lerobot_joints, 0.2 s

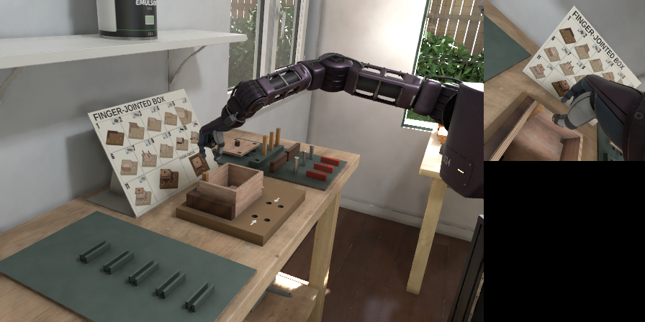R joints 102 26 -114 67 68 -65 80, 675 -176 169, 4 0 -100, 87 -49 4, 14, tips 13 20 104, 13 58 106, 6 36 61, -8 34 55, -18 33 48. Torso joints 709. Base. Camera 614 818 549, -2 -93 -37, -100 0 5
{"j1.pos": 102.2, "j2.pos": 25.8, "j3.pos": -113.7, "j4.pos": 67.3, "j5.pos": 68.3, "j6.pos": -65.2, "j7.pos": 80.2, "grip.pos": 18, "thumb_x.pos": 13.0, "thumb_y.pos": 20.2, "thumb_z.pos": 104.3, "index_x.pos": 12.8, "index_y.pos": 58.1, "index_z.pos": 105.7, "middle_x.pos": 5.6, "middle_y.pos": 36.3, "middle_z.pos": 60.9, "ring_x.pos": -8.4, "ring_y.pos": 34.0, "ring_z.pos": 55.2, "little_x.pos": -18.2, "little_y.pos": 33.2, "little_z.pos": 48.1, "t1.pos": 708.9, "forward.pos": 0.0, "left.pos": 0.0, "turn_left.pos": 0.0}

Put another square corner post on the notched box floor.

{"j1.pos": 103.8, "j2.pos": 35.6, "j3.pos": -113.9, "j4.pos": 75.8, "j5.pos": 66.6, "j6.pos": -64.9, "j7.pos": 78.8, "grip.pos": 18, "thumb_x.pos": 12.9, "thumb_y.pos": 20.3, "thumb_z.pos": 104.3, "index_x.pos": 12.7, "index_y.pos": 57.8, "index_z.pos": 105.7, "middle_x.pos": 5.6, "middle_y.pos": 36.4, "middle_z.pos": 61.2, "ring_x.pos": -8.4, "ring_y.pos": 34.1, "ring_z.pos": 54.6, "little_x.pos": -18.1, "little_y.pos": 33.2, "little_z.pos": 48.8, "t1.pos": 708.8, "forward.pos": -0.1, "left.pos": -0.1, "turn_left.pos": 0.0}
